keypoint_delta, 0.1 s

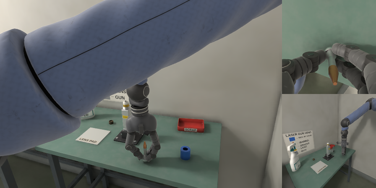R -17 491 625, 3 100 0, 100 -3 2, 8, tips 0 -16 176, 15 14 178, -15 14 178. Base. Camera 525, -2 36 93, 100 6 0

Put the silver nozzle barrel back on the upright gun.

R500489500508499500493500500t500508497i500493498m500494498 B500500500
